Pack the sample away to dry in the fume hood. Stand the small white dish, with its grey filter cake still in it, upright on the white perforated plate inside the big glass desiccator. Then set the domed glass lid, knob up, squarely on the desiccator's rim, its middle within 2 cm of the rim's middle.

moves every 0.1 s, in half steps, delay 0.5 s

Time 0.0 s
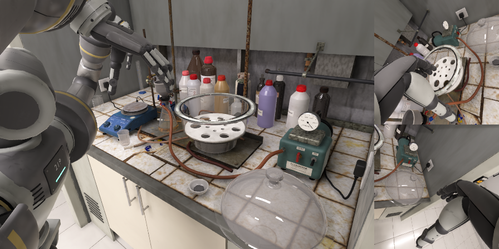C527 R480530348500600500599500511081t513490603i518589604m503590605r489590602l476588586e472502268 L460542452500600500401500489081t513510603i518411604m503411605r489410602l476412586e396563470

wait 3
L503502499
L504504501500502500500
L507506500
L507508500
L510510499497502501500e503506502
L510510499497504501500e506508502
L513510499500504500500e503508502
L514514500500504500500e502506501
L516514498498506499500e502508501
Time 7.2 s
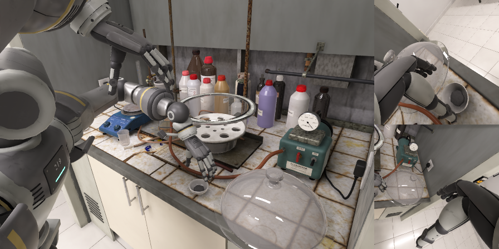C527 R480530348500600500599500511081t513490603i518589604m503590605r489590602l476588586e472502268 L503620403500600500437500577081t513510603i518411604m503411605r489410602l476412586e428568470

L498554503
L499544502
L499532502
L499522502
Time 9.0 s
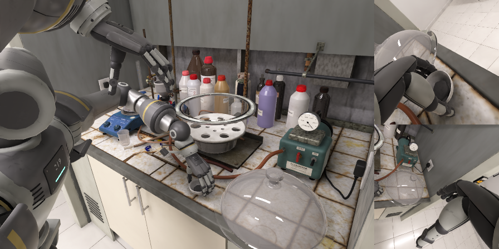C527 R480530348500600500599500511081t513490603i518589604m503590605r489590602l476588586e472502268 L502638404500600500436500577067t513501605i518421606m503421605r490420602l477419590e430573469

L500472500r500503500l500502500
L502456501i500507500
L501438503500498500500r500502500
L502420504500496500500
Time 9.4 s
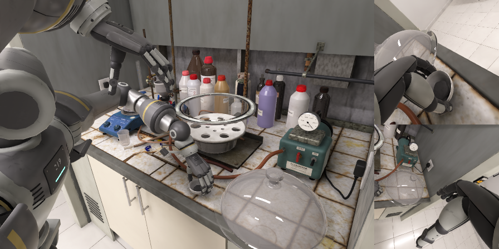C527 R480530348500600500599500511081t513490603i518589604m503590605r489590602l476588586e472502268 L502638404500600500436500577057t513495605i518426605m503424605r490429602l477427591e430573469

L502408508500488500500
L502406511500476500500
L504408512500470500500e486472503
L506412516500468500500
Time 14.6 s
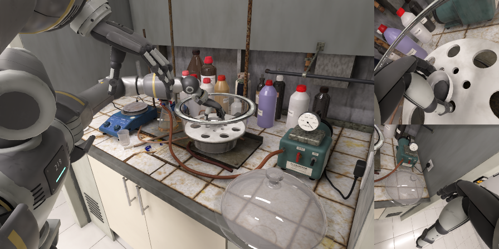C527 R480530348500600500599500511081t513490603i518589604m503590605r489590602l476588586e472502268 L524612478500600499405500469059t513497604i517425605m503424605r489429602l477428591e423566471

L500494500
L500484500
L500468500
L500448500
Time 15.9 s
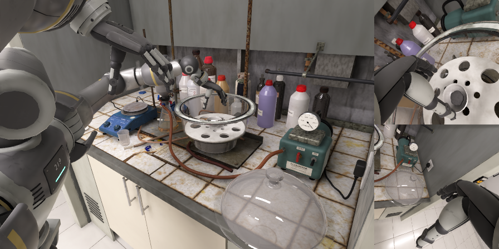C527 R480530348500600500599500511081t513490603i518589604m503590605r489590602l476588586e472502268 L524590476500600500405500470078t512506604i518416605m503416605r489415603l477416587e425561470

L535500398500518500500
L535500398500518500500
L534500400498520499500
L534500400497520501500e556488470
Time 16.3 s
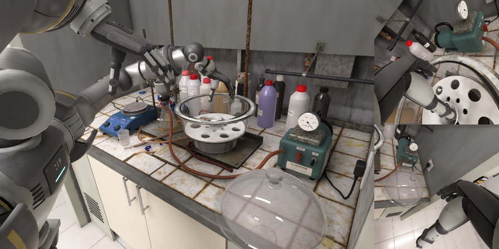C527 R480530348500600500599500511081t513490603i518589604m503590605r489590602l476588586e472502268 L531579458500600500402500478078t512506604i518416605m503416605r489415603l477416587e434558468

L534500400500520500500e557486466
L535500398500520500500e560490461
L535502398500518500500e562492457
L535504401500518500500e560494454
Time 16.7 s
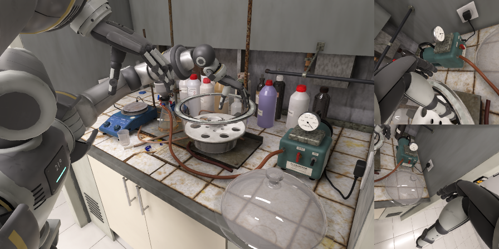C527 R480530348500600500599500511081t513490603i518589604m503590605r489590602l476588586e472502268 L538579436500600500400500492078t512506604i518416605m503416605r489415603l477416587e445556464

L535506401500516500500e558496450
L533516404498516499500e554500447
L530534412500514500500
L524548432500510500500
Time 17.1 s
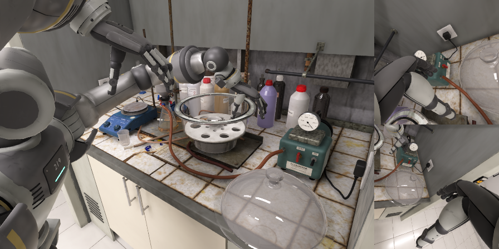C527 R480530348500600500599500511081t513490603i518589604m503590605r489590602l476588586e472501268 L546578413500600500400500508078t512506604i518416605m503416605r489415603l477416587e458554456

L515558457500508500500
L506552480498506499500
L502538494498504499500
L501522498
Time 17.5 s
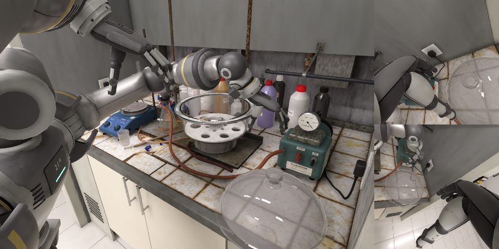C527 R480530348500600500599500511081t513490603i518589604m503590605r489590602l476588586e472502268 L553580391500600500402500520078t512506604i518416605m503416605r489415603l477416587e471553445

L500510500
hold
hold
hold
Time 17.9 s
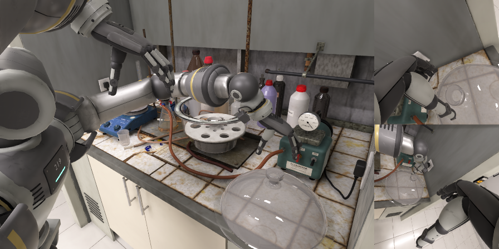C527 R481530348500600500599500511081t513490603i518589604m503590605r489590602l476588586e472502268 L557592380499600500404500527078t512506604i518416605m503416605r489415603l477416587e477558439

L500514500t500496500i500504500m500503500r500502500l500503502
L498530499t500498501i500501501m501500500r500504500
L497548501t500494501i500503501m500501500e499516504
L497558501t500499500i500502500m500502500r500501500l500498499e497520505
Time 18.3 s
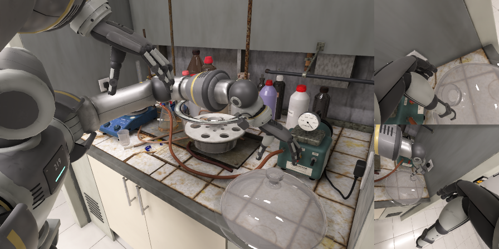C527 R480530348500600500599500511081t513490603i518589604m503590605r489590602l476588586e472502268 L557595380500600499404500528078t512506604i518416605m503416605r489415603l477416587e477560440

L496556499t500498499i500501499m500504500r500501500l499500500e498522503
L497544498t500500499i500497498l500501501
L498532499i500495498
L498522499i500496498
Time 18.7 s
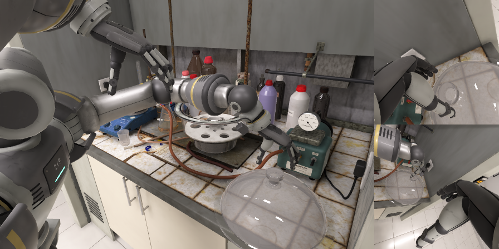C527 R480530348500600500599500511081t513490603i518589604m503590605r489590602l476588586e472502268 L557599380500600499404500528074t513504605i517417606m504417605r489418603l477418589e477562440

L498512499i500496498
Lt500496501i500493499
Lt500491501i500496499m500502500r500502500l499500500
Lt500487501i500501500m500503500r500500499l500499499
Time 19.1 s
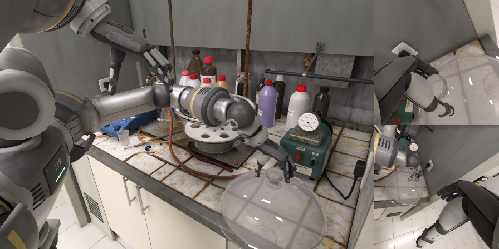C527 R480530348500600500599500511081t513490603i518589604m503590605r489590602l476588586e472502268 L556611380500600499404500528067t513501604i517422607m504420605r489420603l477419589e476566441

Lt500502500i500499500m500501500l500502501
Lt500503499i500501499m500503500r500503500l500504501
Lt500502499m500505500r500506500l499505501
Lt500500499i500502499l500505501
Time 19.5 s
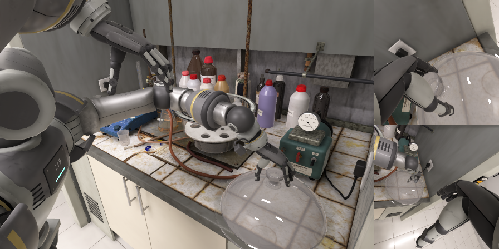C527 R480530348500600500599500511081t513490603i518589604m503590605r489590602l476588586e472502268 L556613379500600499404500528068t513499605i517417606m504421605r489420603l477421590e476567441

Lt500497500i500504500m500505500r500505500l500505500
Lt500496500i500505500m500505500r500506500l500505500
Lt500496500i500505500m500505500
Lt500496500i501504500m500505500r500505500l500504500
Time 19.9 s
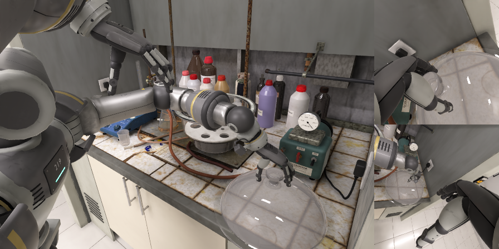C527 R480530348500600500599500511081t513490603i518589604m503590605r489590602l476588586e472502268 L556613379500600499404500528062t513496605i517418606m504424605r489422602l477425591e476567441

Lt500496500i501505500m500505500r500505500l500504500
Lt500496500i500505500m500505500r500505500l500504500
Lt500496500i500505500m500505500r500505500l500504500
Lt500496500i500505500m500501500r500502500l500504500
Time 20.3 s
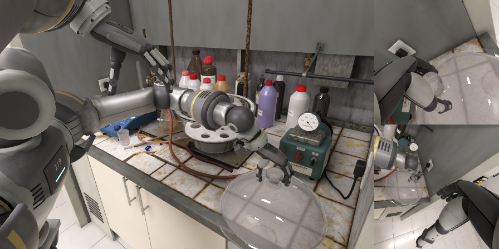C527 R480530348500600500599500511081t513490603i518589604m503590605r489590602l476588586e472502268 L556613379500600499404500528053t513492605i517423605m504430605r489430602l477432592e476567441

Lt500496500i500505500r500499500l500505500
Lt500496500i500505500l500504500
Lt500496500i500505500l500505500
Lt500495500i500505500l500505500
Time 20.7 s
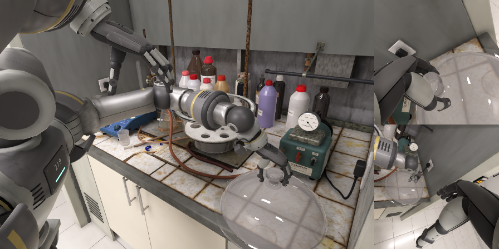C527 R480530348500600500599500511081t513490603i518589604m503590605r489590602l476588586e472502268 L556613379500600499404500528043t513488605i518429605m504436606r489435602l477436592e476567441

Lt500495500i500499500l500505500
Lt500495500i500499500l500499500
Lt500494498i500505499m500503499r500501500l500496500
Lt501480493i499515497m500507498r501503500
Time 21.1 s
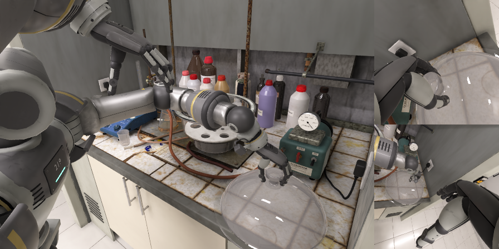C527 R480530348500600500599500511081t513490603i518589604m503590605r489590602l476588586e472502268 L556613379500600499404500528035t513483605i518435605m504436606r489435602l477442592e476567441

Lt503469486i499521495m500511497r501505499
Lt502476491i499515497m500508498
Lm500508498r500504499l500501500
L497488498t502475490i499515497m500509498r500504500
